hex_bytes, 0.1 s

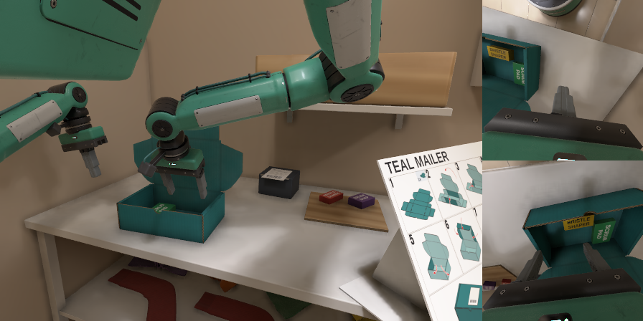R -132 263 678, 11 91 39, -96 -1 28, 78. L -401 245 762, 22 98 3, -94 20 26, 0. Base. Camera 377, 0 26 97, 100 -2 0

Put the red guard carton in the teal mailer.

7C86B180E81373E826517800800800800800800FC1800800800
